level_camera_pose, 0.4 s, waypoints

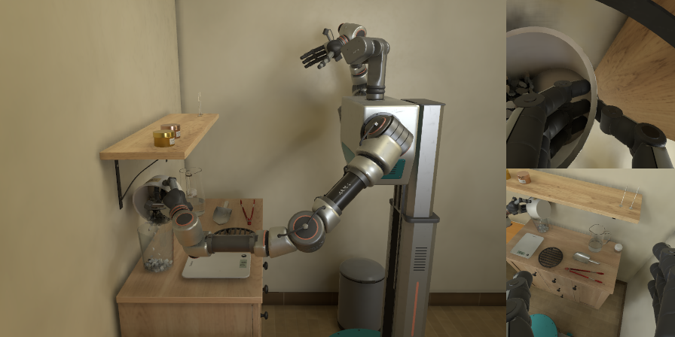R 261 9 1817, -82 54 -20, -32 -13 94, 126, tips 0 -75 145, 23 74 147, 0 74 147, -23 74 147. L -294 388 1255, -44 -28 85, 38 -92 -10, 0, tips 0 7 142, 23 -9 145, 0 -7 145, -23 -9 145. Base. Camera 677, 0 26 97, 100 1 0
R565502704418554480468487594126t500500500i500500500m500500500r500500500 L427597564456472585538408490000t500500500i500500500m500500500r500500500 B500500500

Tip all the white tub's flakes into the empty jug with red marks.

L426597562456468584537408485000t500481489i500517492m500513494r500511495
